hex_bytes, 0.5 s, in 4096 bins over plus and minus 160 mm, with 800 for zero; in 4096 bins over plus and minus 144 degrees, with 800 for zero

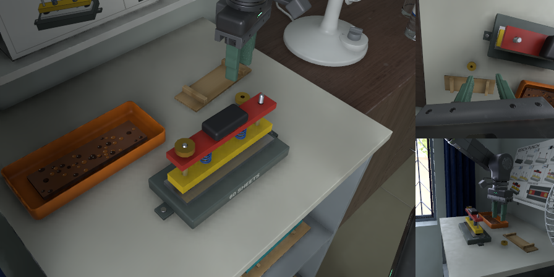R 70 456 608, -1 100 -1, -50 -1 -87, 44. Camera 576, 2 73 69, 100 -3 0

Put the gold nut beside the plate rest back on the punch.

7F9617B1A8038056549A0
